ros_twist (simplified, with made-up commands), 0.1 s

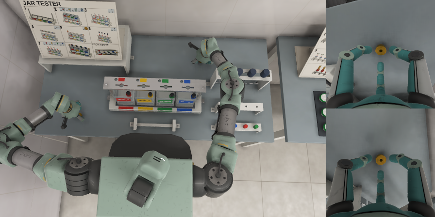R 685 -251 42, 22 0 -97, 48 -87 11, 47, tips 0 -31 147, 27 16 146, -27 16 147. L 343 415 41, 0 0 -100, -34 94 0, 46, tips 0 31 147, 27 -16 146, -27 -16 146. Base. Camera 80 -44 1283, 24 0 -97, 3 -100 0

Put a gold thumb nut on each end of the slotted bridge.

right_twist: {linear: {x: 0.016, y: -0.016, z: -0.078}, angular: {x: 0.00, y: 0.00, z: 0.00}}
right_gripper: {position: 0.038}
right_thumb: {thumb_x: 0.000, thumb_y: 0.025, thumb_z: 0.000}
right_index: {index_x: -0.020, index_y: -0.015, index_z: 0.000}
right_middle: {middle_x: 0.020, middle_y: -0.016, middle_z: 0.000}
left_twist: {linear: {x: -0.011, y: -0.001, z: -0.077}, angular: {x: 0.00, y: 0.00, z: 0.00}}
left_gripper: {position: 0.039}
left_thumb: {thumb_x: 0.000, thumb_y: -0.026, thumb_z: 0.000}
left_index: {index_x: -0.016, index_y: 0.011, index_z: 0.000}
left_middle: {middle_x: 0.021, middle_y: 0.011, middle_z: -0.001}
cmd_vel: {linear: {x: 0.000, y: 0.000}, angular: {z: 0.00}}
